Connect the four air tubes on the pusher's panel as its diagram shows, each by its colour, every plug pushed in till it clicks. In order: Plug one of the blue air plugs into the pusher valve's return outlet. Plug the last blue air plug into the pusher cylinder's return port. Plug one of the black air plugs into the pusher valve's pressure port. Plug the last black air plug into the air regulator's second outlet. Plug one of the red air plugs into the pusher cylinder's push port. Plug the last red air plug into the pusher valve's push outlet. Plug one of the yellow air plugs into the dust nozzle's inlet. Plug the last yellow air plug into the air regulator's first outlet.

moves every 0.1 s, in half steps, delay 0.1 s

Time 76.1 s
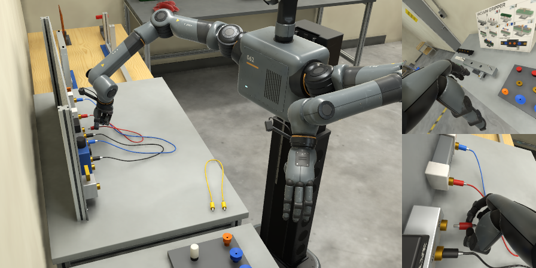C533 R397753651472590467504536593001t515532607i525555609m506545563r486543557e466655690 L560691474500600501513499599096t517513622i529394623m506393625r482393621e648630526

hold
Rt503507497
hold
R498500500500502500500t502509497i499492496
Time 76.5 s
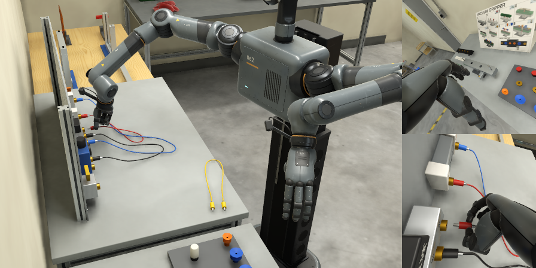C533 R397753651472590466504536593002t516531607i525556608m506545563r486543557e466655690 L560691474500600501513499599096t517513622i529394623m506393625r482393621e648630526

R491502494500508502500i499492495
R487504492500512502500
Rt503509496
hold
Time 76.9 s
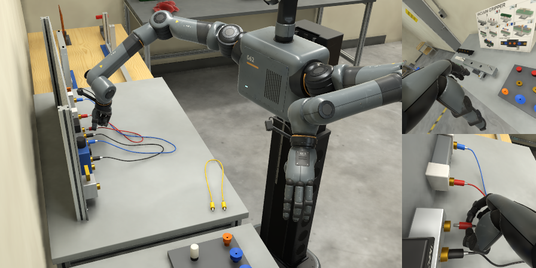C533 R395754650470590468509536593002t516532608i525556608m506545563r486543557e465656689 L560691474500600501513499599096t517513622i529394623m506393625r482393621e648630526

R500498500
hold
hold
R498500498
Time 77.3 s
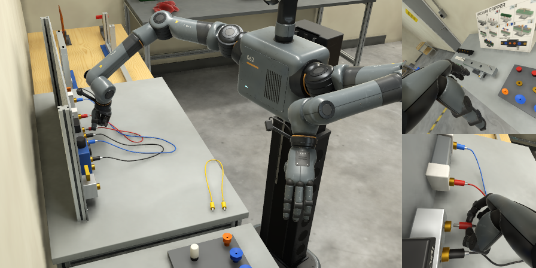C533 R395753650470590468509536593002t516532607i525556608m506545563r486543557e465656688 L560691474500600501513499599096t517513622i529394623m506393625r482393621e648630526

R497500495
R497498495
R495498495
R494500497
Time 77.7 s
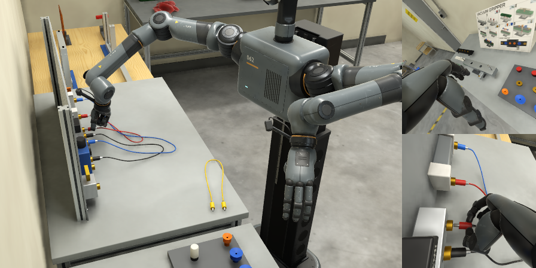C533 R394753649470590468509536593002t516532607i525556608m506545563r486543557e465657688 L560691474500600501513499599096t517513622i529394623m506393625r482393621e648630526

R494500497
hold
hold
Rt503511496i499490494
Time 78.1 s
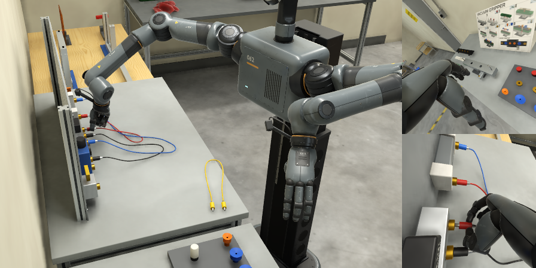C533 R394753649470590468509536593002t516532607i525556608m506545563r486543557e465657687 L560691474500600501513499599096t517513622i529394623m506393625r482393621e648630526

Rt503513494i499488492
R496500499t504516492i499485490
R492500499t505517492i499484489
R489500496t506519490i499482487
R485498491
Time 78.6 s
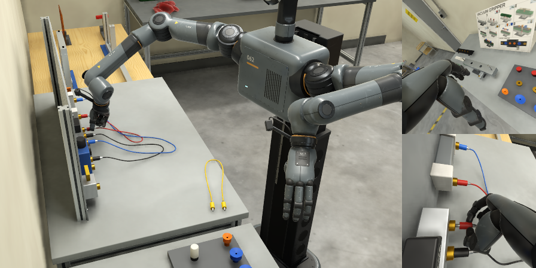C533 R393753649470590468510536593001t515533607i525556608m506545563r486543557e465657687 L560691474500600501513499599096t517513622i529394623m506393625r482393621e648630526

R482498489t506518491
R478498488
R476498486
R480498486t506519490
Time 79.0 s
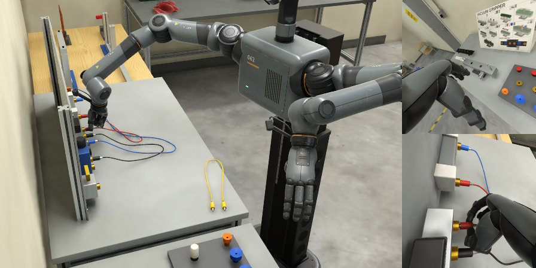C533 R391753649470590468510536593000t514534606i525556608m506545563r486543557e464659685 L560691474500600501513499599096t517513622i529394623m506393625r482393621e648630526

R486498489 L498502498
R493498493
R501500496 L496502497
R502500498
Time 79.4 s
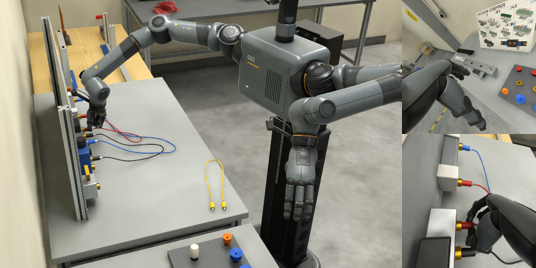C533 R390753648469590468510536593000t512535606i525556609m506545563r486543557e464659684 L561691474500600501513499599096t517513622i529394623m506393625r482393621e648630526

R504500499
R504500501 L498500498
hold
L500500500
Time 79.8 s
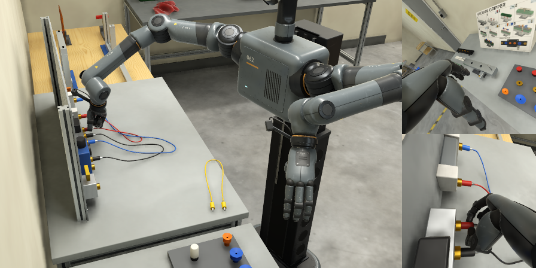C533 R390753648469590468510537593000t513535606i525556609m506545563r486543557e464658685 L560691474500600501513499599096t517513622i529394623m506393625r482393621e648630526

hold
R504500501t507518491i498481487 L500500500
R502500500t506512494i499487491m500500503r500499502
Rt505501499i500499498m500500506r500498506
Rt503494501i501508500m500497509r500499506
R502496500t504492501i501510500m500499508r500499506
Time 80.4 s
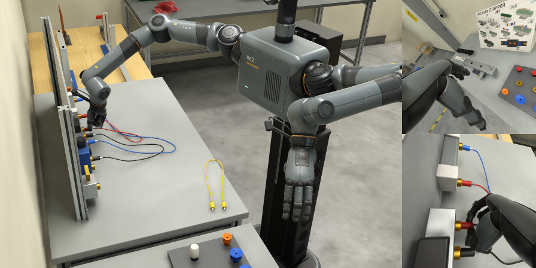C533 R391753648470590468509536593000t513534606i525556609m506544566r487541559e464658685 L560691474500600501513499599096t517513622i529394623m506393625r482393621e648630526

R510474510502496500500t503492501i501510500m500500506r500499505 L502500500
R526450515502490502500t502496501i501505501r500499504
R558442496503482505500t500499500i500501500
R584446470505474505500t500501500i500499500
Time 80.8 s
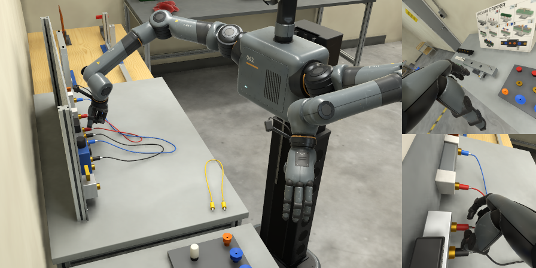C533 R393748650470590467506536593013t518526608i526567609m506544574r487540566e466654690 L560691474500600501513499599096t517513622i529394623m506393625r482393621e648630526

R597460446505470505500i500498500
R599478432506470503500t500501500
R598490426506470503500
R598498426505472505500
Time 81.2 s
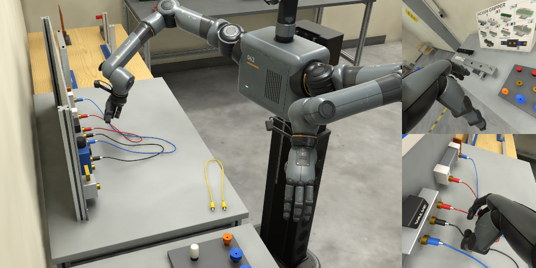C533 R413739640473590465485532594011t518527607i526565609m506544575r487540567e471647697 L560691474500600501513499599096t517513622i529394623m506393625r482393621e648630526

R602500429505472505500
R602500431503472505500e483502473
R600500430503472507500 L500500500
R600500428503472507500
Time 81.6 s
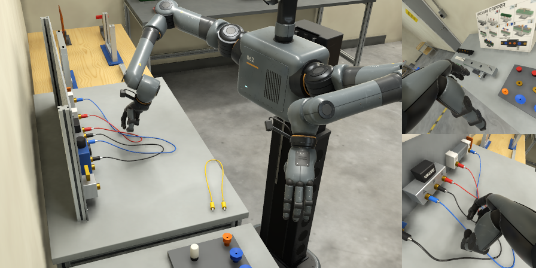C533 R435739624477590463464528589011t518527608i526565609m506544575r487540567e469647693 L560691474500600501513499599096t517513622i529394623m506393625r482393621e648630526

R600500428503472505500
R600500428503472505500
R602502429501472506500e468526419
R600500430501472506500e472528408
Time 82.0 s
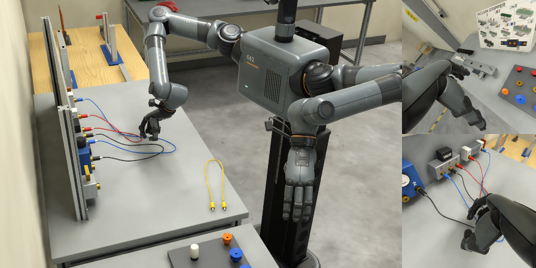C533 R457739609481590461444523580011t518527608i526565609m506544575r487540567e463651682 L560691474500600501513499599096t517513622i529394623m506393625r482393621e648630526

R600500430501470506500e478530397
R600500428501470506500
R600500430501472508500
R600500430499472508500
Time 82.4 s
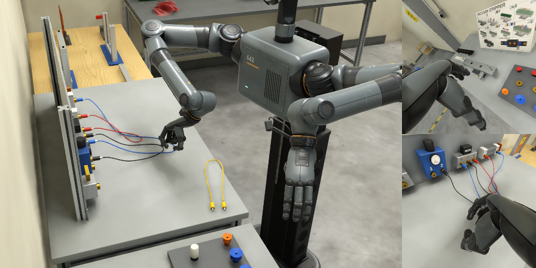C533 R479739593485589458427519566011t518527608i526565609m506544575r487540567e458658659 L560691474500600501513499599096t517513622i529394623m506393625r482393621e648630526

R602502431499472506500
R602504431499472506500e534506366
R599516432499470508500e550482356
R595532434499468508500e558500376
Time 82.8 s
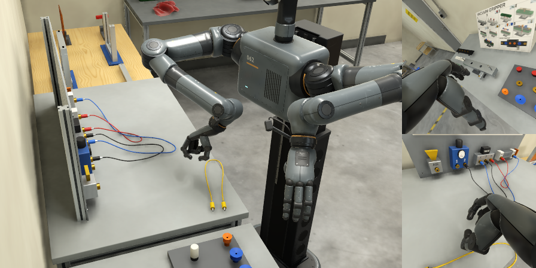C533 R501739578489588455414515549011t518527608i526565609m506544575r487540567e462664632 L560691474500600501513499599096t517513622i529394623m506393625r482393621e648630526

R585556442499470506500
R573572452497472506500e565538422
R553566467497476504500e560520437
R534550478498482502500e542508459
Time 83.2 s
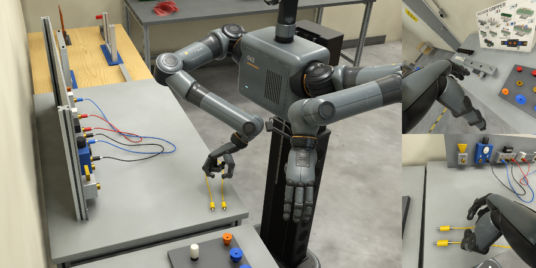C533 R519751565494588452405509528011t518527608i526565609m506544575r487540567e477668608 L560691474500600501513499599096t517513622i529394623m506393625r482393621e648630526

R516526489e521510483
R505508497
R500500500500500500500
hold
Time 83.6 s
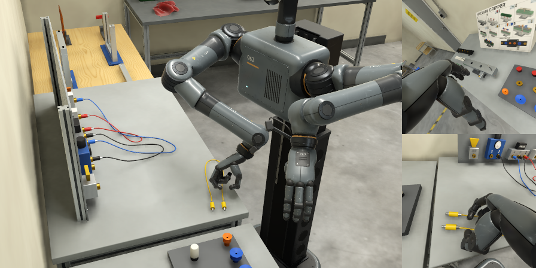C533 R524757561497587451403508521011t518527608i526565609m506544575r487540567e482670603 L560691474500600501513499599096t517513622i529394623m506393625r482393621e648630526

hold
R496514479499500506500
R493530460498500510500
R493536458500500510500
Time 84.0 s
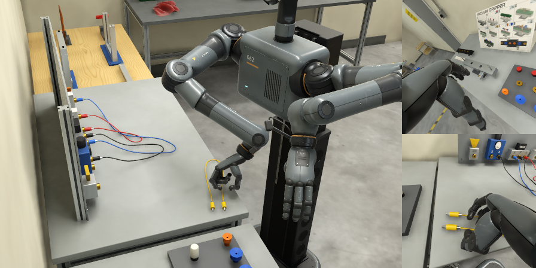C533 R524758559495587450402507521011t518527608i526565609m506544575r487540567e484670602 L560691474500600501513499599096t517513622i529394623m506393625r482393621e648630526

R494536466500500510500
R495530481
R499524494
hold
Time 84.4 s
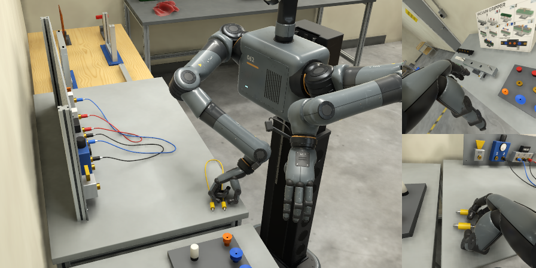C533 R522766552490586451402500521011t518527608i526565609m506544575r487540567e489675599 L560691474500600501513499599096t517513622i529394623m506393625r482393621e648630526

R500504500
Rt499499501
hold
Rt498499501
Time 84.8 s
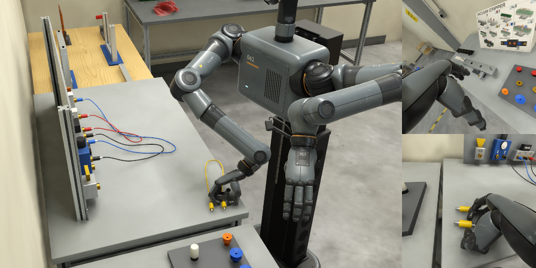C533 R522767552490586450402500521010t518528607i526565609m506544575r487540567e490676599 L560691474500600501513499599096t517513622i529394623m506393625r482393621e648630526

hold
Rt499503501i500496500
R498504500t499504501i499495500
hold
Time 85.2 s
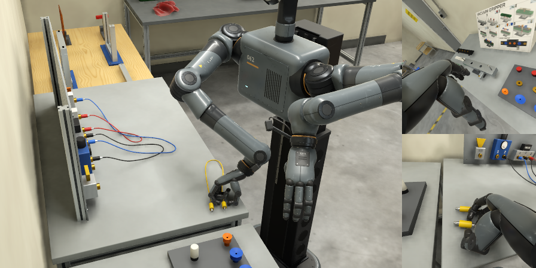C533 R522767552490586450402501521009t518528607i526564609m506544575r487540567e490676599 L560691474500600501513499599096t517513622i529394623m506393625r482393621e648630526

Ri499495500
Ri500495500
Rt499502500i500497500
Rt499502499i499496498
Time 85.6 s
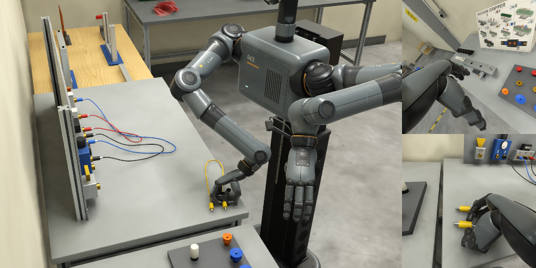C533 R523767552490586450402501520004t518531607i525559609m506544575r487540567e490676599 L560691474500600501513499599096t517513622i529394623m506393625r482393621e648630526

R496502501t500509496i499490494m500500497r500500497
R498496502t501514494i499485491
R498490500t501515494m500500497r500500497
R498480500m500500497r500500497
